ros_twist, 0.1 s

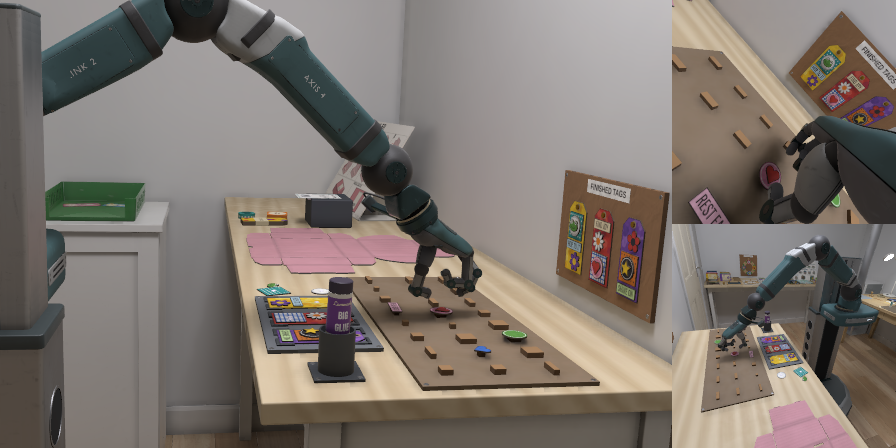R 177 -667 28, 0 0 -100, 16 -99 0, 28, tips 16 17 107, 17 77 108, 6 43 74. Base. Camera -935 -303 343, 97 -16 -17, -16 -99 4

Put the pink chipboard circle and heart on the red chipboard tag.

twist: {linear: {x: -0.003, y: 0.001, z: -0.059}, angular: {x: 0.00, y: 0.00, z: 0.00}}
gripper: {position: 0.028}
thumb: {thumb_x: 0.000, thumb_y: 0.000, thumb_z: 0.000}
index: {index_x: 0.000, index_y: 0.000, index_z: 0.000}
middle: {middle_x: 0.000, middle_y: 0.000, middle_z: 0.000}
cmd_vel: {linear: {x: 0.000, y: 0.000}, angular: {z: 0.00}}
